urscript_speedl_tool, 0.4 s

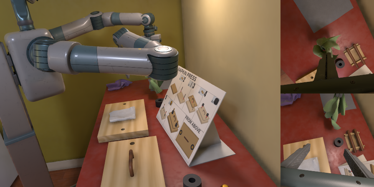R -58 338 1140, 16 86 48, 95 0 -32, 109. L 36 330 1362, 1 100 0, 93 -1 -37, 2. Base. Camera 565, -5 36 93, 99 14 0

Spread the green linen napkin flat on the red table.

speedl(in_tool([0.017, -0.022, 0.015, 0.03, 0.13, -0.04]), a=5) # right
rq_move(38) # right
speedl(in_tool([0.006, -0.057, -0.136, -0.01, 0.01, -0.11]), a=5) # left
rq_move(252) # left
set_base([0.000, 0.000, 0.000])
